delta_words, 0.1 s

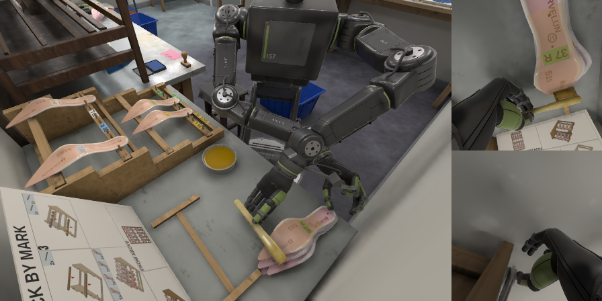R 309 556 286, -24 27 -93, 96 -9 -27, 40, tips 14 19 124, 24 74 125, 7 74 125, -10 40 66, -22 39 60. L 71 524 237, -65 16 -74, 1 -97 -23, 3, tips 13 -38 125, 20 -54 123, 5 -58 126, -13 -61 122, -27 -65 109. Base. Camera 1387, -1 75 67, 100 1 0

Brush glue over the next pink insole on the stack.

R down 2 tipaway 0 open 1t505499500r500500500l501500500 L left 5 away 7 tipaway 0 close 3t503485495i500507497m499507498r501502499 B500500500
